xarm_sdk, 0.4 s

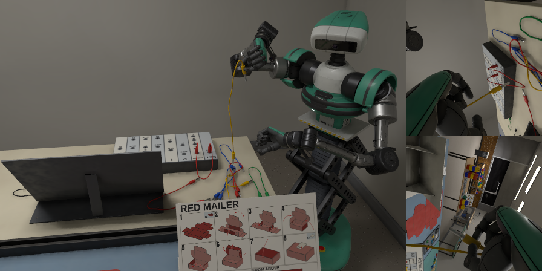R 595 -28 530, 87 -21 -44, 23 97 1, 1, tips 19 34 107, 18 57 109, 6 45 63, -10 43 56, -22 42 51. L 554 30 217, 72 -54 -44, 60 80 0, 18, tips 17 -24 107, 17 -70 108, 6 -44 74, -10 -40 66, -21 -39 59. Base. Camera 1446 847 924, -54 -69 -48, -79 61 0
right.set_servo_cartesian([594.7, -27.6, 530.2, 178.7, 63.7, 165.2])
right.set_gripper_position(12)
right.move_thumb(18.8, 34.5, 106.6)
right.move_index(18.5, 56.7, 108.6)
right.move_middle(6.4, 44.9, 62.8)
right.move_ring(-10.2, 42.9, 55.5)
right.move_little(-22.2, 42.0, 50.6)
left.set_servo_cartesian([554.0, 30.3, 216.6, 179.9, 64.2, 142.8])
left.set_gripper_position(158)
left.move_thumb(16.9, -24.0, 106.6)
left.move_index(16.8, -69.9, 108.0)
left.move_middle(6.3, -43.9, 74.3)
left.move_ring(-10.1, -40.2, 66.0)
left.move_little(-21.5, -39.0, 59.5)
base.move(0.0, 0.0, 0.0)

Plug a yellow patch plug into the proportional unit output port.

right.set_servo_cartesian([594.7, -27.7, 530.3, 178.8, 63.7, 165.3])
right.set_gripper_position(0)
right.move_thumb(20.4, 52.4, 95.7)
right.move_index(22.2, 39.9, 96.8)
right.move_middle(6.4, 44.9, 62.9)
right.move_ring(-10.3, 43.1, 55.1)
right.move_little(-21.8, 42.0, 50.7)
left.move_thumb(16.9, -23.8, 106.6)
left.move_index(16.5, -69.9, 107.9)
left.move_middle(6.3, -43.9, 74.2)
left.move_ring(-10.1, -40.9, 66.0)
left.move_little(-21.2, -39.0, 59.6)
base.move(0.0, 0.1, 0.0)
